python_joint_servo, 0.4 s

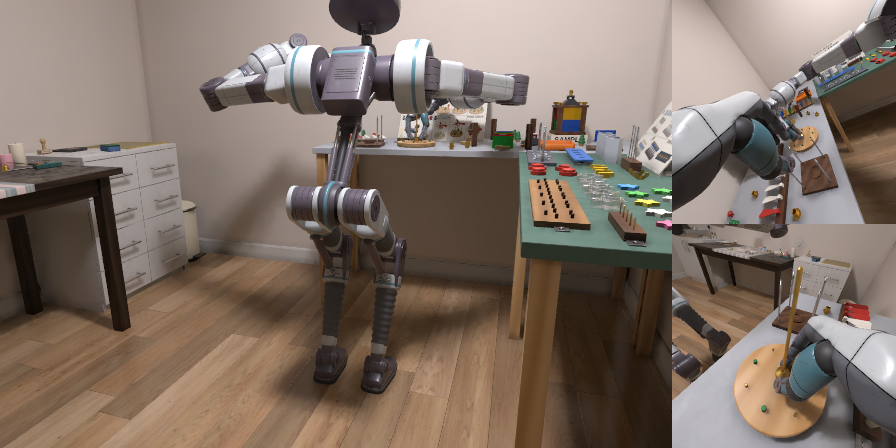R joints 119 40 -86 89 128 -84 -46, 673 -93 841, -42 -8 -91, -18 98 0, 8, tips 22 37 153, 24 77 154, 9 54 89. L joints 100 75 -38 119 131 -67 -34, 573 241 1088, 7 -37 -93, -19 91 -38, 32, tips 21 -32 153, 30 -84 155, 6 -84 154. Torso joints 278. Base. Camera -1533 -490 1032, 91 33 -26, 33 -94 -2
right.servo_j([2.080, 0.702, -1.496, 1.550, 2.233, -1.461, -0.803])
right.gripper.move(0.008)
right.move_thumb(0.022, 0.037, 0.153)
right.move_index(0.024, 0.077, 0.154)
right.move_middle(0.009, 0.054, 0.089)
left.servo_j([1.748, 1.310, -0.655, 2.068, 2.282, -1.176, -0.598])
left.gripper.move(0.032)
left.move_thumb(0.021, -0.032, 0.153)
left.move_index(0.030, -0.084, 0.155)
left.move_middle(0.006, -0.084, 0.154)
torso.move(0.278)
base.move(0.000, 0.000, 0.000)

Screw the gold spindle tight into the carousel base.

right.servo_j([2.089, 0.830, -1.520, 1.690, 2.182, -1.192, -0.516])
right.gripper.move(0.000)
right.move_thumb(0.023, 0.051, 0.149)
right.move_index(0.026, 0.065, 0.150)
right.move_middle(0.009, 0.054, 0.082)
left.servo_j([1.754, 1.308, -0.653, 2.067, 2.282, -1.179, -0.593])
left.gripper.move(0.031)
left.move_thumb(0.021, -0.031, 0.153)
torso.move(0.275)
